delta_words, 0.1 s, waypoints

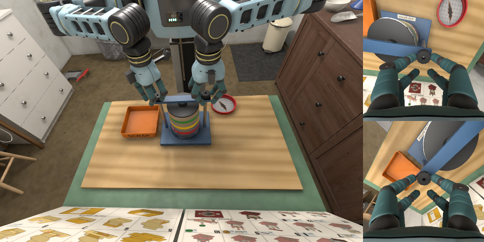R -128 380 377, 0 100 0, 66 0 -75, 26, tips 18 -21 131, 19 22 131, -19 15 131, -19 -15 131. L 44 381 364, 1 100 0, 99 -1 12, 24, tips 19 20 131, 19 -20 131, -19 -16 131, -19 16 131. Base. Camera 1404, -8 81 59, 100 9 0

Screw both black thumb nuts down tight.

R left 2 away 2 cw 8 close 21t500518494i500474489m500478490r500521490 L left 2 down 1 cw 8 close 19t500482493i500526489m500523489r500478489 B500500500
